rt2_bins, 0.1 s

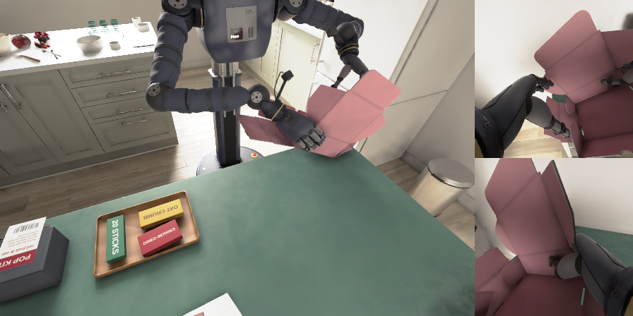R 596 56 979, 12 66 -74, 96 10 24, 0, tips 20 51 116, 21 63 126, 4 57 125, -12 54 122, -28 56 109. L 498 228 1040, 27 -41 -87, -95 -23 -19, 96, tips 15 12 123, 22 -105 124, 4 -107 125, -12 -107 122, -28 -104 102. Base. Camera 1011 -368 1419, -67 26 -70, 36 93 0

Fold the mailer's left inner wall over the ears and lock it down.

0 130 126 125 136 127 132 255 128 128 128 128 128 128 128 128 128 128 128 128 128 128 128 128 128 128 128 128 128 0 128 128 128 128 128 128 128 128 128 128 128 128 128 128 128 128 128 128
